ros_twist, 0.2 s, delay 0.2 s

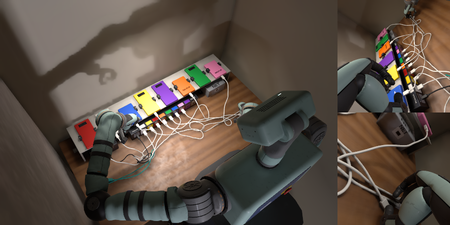R 341 -359 821, -9 -19 -98, 91 -42 0, 9, tips 15 24 91, 14 55 92, 5 36 62. L 473 228 1043, 9 2 -100, -26 97 0, 9, tips 15 -24 90, 14 -55 92, 5 -36 62. Base. Camera -86 446 2074, 44 -32 -84, -56 -83 2

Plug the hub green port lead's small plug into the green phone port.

right_twist: {linear: {x: 0.005, y: 0.000, z: -0.023}, angular: {x: 0.00, y: 0.00, z: 0.00}}
right_gripper: {position: 0.010}
right_thumb: {thumb_x: 0.000, thumb_y: 0.000, thumb_z: 0.000}
right_index: {index_x: 0.000, index_y: 0.000, index_z: 0.000}
right_middle: {middle_x: 0.000, middle_y: 0.000, middle_z: 0.000}
left_twist: {linear: {x: 0.000, y: 0.000, z: 0.000}, angular: {x: 0.00, y: 0.00, z: 0.00}}
left_gripper: {position: 0.009}
left_thumb: {thumb_x: 0.000, thumb_y: 0.000, thumb_z: 0.000}
left_index: {index_x: 0.000, index_y: 0.000, index_z: 0.000}
left_middle: {middle_x: 0.000, middle_y: 0.000, middle_z: 0.000}
cmd_vel: {linear: {x: 0.000, y: 0.000}, angular: {z: 0.00}}
